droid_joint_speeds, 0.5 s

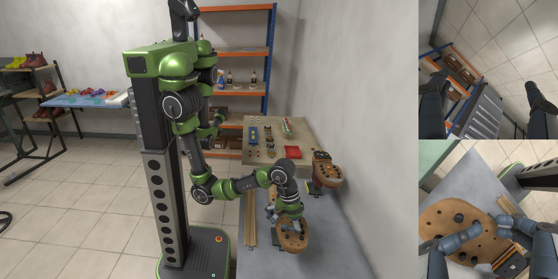R joints 19 7 122 -8 -103 -165, 445 -354 1022, -18 14 -97, -77 60 23, 20, tips 0 -17 126, 12 20 130, -12 19 130. L joints 79 -14 117 -28 -108 -33, 82 564 885, -2 48 -88, -70 -63 -33, 126, tips 0 75 145, 12 -74 147, -12 -74 147. Torso joints 699. Base. Camera 306 -954 1703, -16 86 -48, 99 16 -3

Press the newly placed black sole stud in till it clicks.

[0.01, -0.02, -0.05, 0.01, 0.06, 0.01, 0.75, 0.000, -0.016, 0.011, 0.000, 0.000, 0.000, 0.000, 0.000, 0.002, 0.00, 0.00, 0.01, 0.00, -0.01, 0.00, 0.00, 0.000, 0.000, 0.000, 0.000, 0.000, 0.000, 0.000, 0.000, 0.000, -0.002, 0.000, 0.000, 0.000]
